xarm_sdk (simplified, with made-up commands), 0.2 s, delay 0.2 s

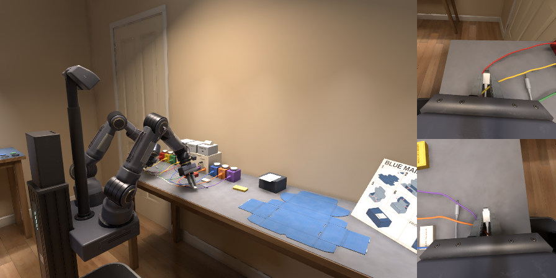R 475 -259 33, 2 -46 -89, -100 -4 0, 16. L 470 229 35, 7 72 -69, 100 -10 0, 16. Base. Camera -435 -1155 560, 74 64 -20, 65 -76 1
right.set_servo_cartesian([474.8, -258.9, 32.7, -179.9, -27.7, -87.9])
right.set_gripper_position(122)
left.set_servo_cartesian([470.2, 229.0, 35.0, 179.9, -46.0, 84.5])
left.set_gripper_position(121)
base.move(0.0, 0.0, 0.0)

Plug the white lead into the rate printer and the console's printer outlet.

right.set_servo_cartesian([411.2, -249.5, 90.3, -179.9, -27.9, -81.9])
right.set_gripper_position(0)
left.set_servo_cartesian([405.4, 215.1, 92.6, 180.0, -46.0, 78.9])
left.set_gripper_position(1)
